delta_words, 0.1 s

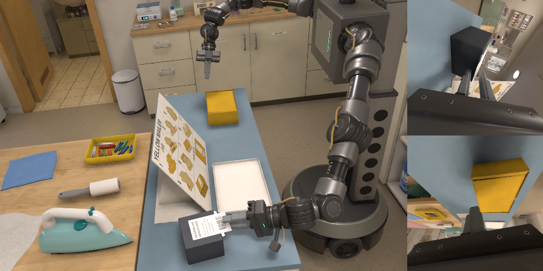R -61 726 1564, -15 83 -53, 98 20 5, 0. L -13 804 722, -96 23 16, -25 -97 -6, 20. Base. Camera 882, -6 56 83, 99 11 0

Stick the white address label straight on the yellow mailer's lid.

R right 0 tipaway 0 open 1 L right 0 close 17 B500500500
